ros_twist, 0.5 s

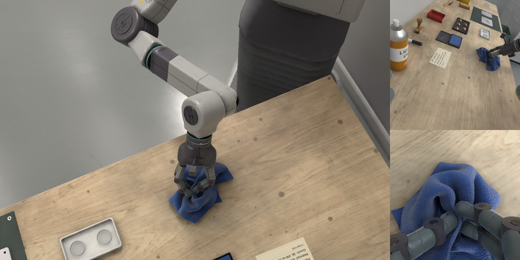R 684 -75 927, 54 8 -84, 25 -96 8, 0, tips 0 -6 142, 12 8 145, -12 12 146. L 470 413 1185, 66 -60 -45, -55 -79 26, 126, tips 0 75 145, 12 -74 147, -12 -74 147. Camera 999 123 2125, -36 -20 -91, -37 93 -5

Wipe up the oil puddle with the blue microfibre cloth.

right_twist: {linear: {x: -0.014, y: 0.068, z: -0.007}, angular: {x: 0.00, y: 0.00, z: 0.00}}
right_gripper: {position: 0.000}
right_thumb: {thumb_x: 0.000, thumb_y: 0.000, thumb_z: 0.000}
right_index: {index_x: 0.000, index_y: 0.000, index_z: 0.000}
right_middle: {middle_x: 0.000, middle_y: 0.000, middle_z: 0.000}
left_twist: {linear: {x: 0.000, y: -0.001, z: 0.000}, angular: {x: 0.00, y: 0.00, z: 0.00}}
left_gripper: {position: 0.126}
left_thumb: {thumb_x: 0.000, thumb_y: 0.000, thumb_z: 0.000}
left_index: {index_x: 0.000, index_y: 0.000, index_z: 0.000}
left_middle: {middle_x: 0.000, middle_y: 0.000, middle_z: 0.000}
